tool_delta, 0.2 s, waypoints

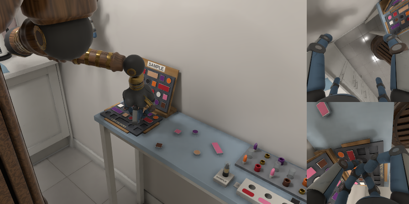R -54 659 983, 6 96 27, -98 1 19, 7, tips 0 -8 179, 34 0 132, -1 18 178, 17 0 149. L -385 381 1322, 0 100 0, 89 0 -46, 195, tips 0 110 179, 110 0 179, 0 -110 179, -110 0 179. Base. Camera 709, 0 52 86, 100 0 0

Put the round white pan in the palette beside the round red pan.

R504511504500500502493t500506497i500500500m501492496r500500500 L500500500500500500500 B500500500
